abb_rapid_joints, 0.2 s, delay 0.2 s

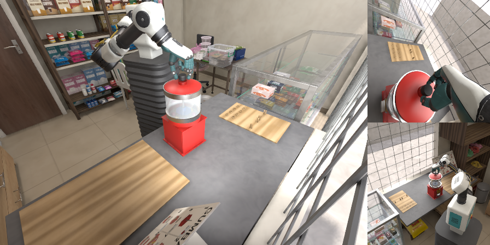R joints 30 69 102 81 -87 -9, 463 -471 337, 2 -2 -100, 92 40 1, 20, tips 16 21 124, 16 68 126, 7 45 70, -10 42 62, -22 41 56. Torso joints 432. Base. Camera 744 -1013 584, -37 70 -61, 89 45 -3
MoveAbsJ [30.3,68.8,102.1,80.7,-86.6,-9.4], vmax, fine, tool0;
g_MoveTo 20.4;
Set_thumb [16.0,21.3,124.3];
Set_index [16.0,68.4,125.9];
Set_middle [6.7,44.9,69.7];
Set_ring [-9.9,41.9,62.0];
Set_little [-22.0,41.1,56.2];
Set_torso [431.8];
Set_base [0.0,0.0,0.0];

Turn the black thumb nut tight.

MoveAbsJ [30.3,68.8,102.0,80.7,-86.6,-9.5], vmax, fine, tool0;
g_MoveTo 6.2;
Set_thumb [-0.9,31.8,124.5];
Set_index [31.6,57.9,125.1];
Set_middle [6.6,44.8,68.9];
Set_ring [-9.9,41.9,61.6];
Set_little [-21.6,41.1,55.8];
Set_base [0.1,0.0,0.0];
